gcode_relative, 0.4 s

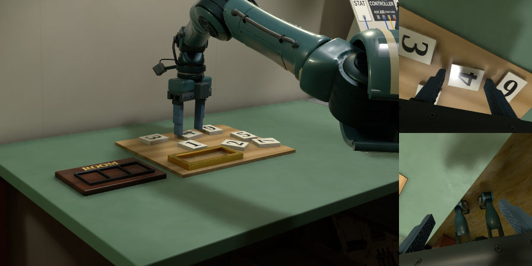R 416 4 280, 0 0 -100, 0 -100 0, 110. L 544 495 33, -1 0 -100, 80 -60 0, 66. Base. Camera -773 468 385, 96 0 -27, 1 -100 5

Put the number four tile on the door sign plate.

T2 G91 G1 X0.3 Y-0.2 Z-5.6
